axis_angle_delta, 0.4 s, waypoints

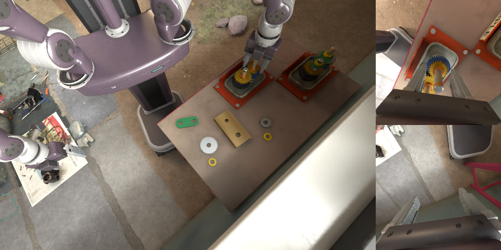R 284 -362 861, 0 0 -100, 0 100 0, 94. L 268 405 912, 0 0 -100, 81 58 0, 55. Base. Camera 567 42 1453, -34 7 -94, 42 91 -8

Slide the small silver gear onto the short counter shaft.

right position: 0.0 0.0 0.0
left position: 1.2 -0.2 5.4; rotation: -0.01 0.05 1.00 0.5
base: 0.0 0.0 0.0
